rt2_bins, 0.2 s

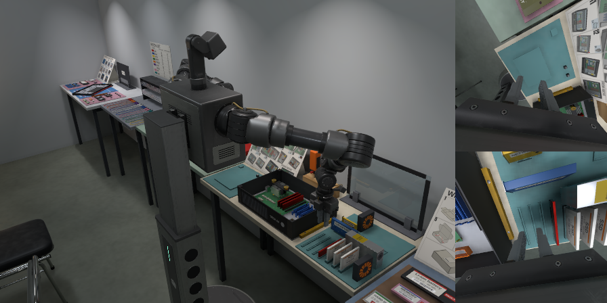R 378 -353 107, 0 0 -100, 4 -100 0, 22. L 372 373 232, 0 0 -100, 80 -61 0, 33. Base. Camera -601 -1277 1054, 46 78 -42, 84 -53 -7

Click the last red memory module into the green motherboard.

0 118 93 113 128 128 128 203 128 128 128 128 128 128 177 128 128 128
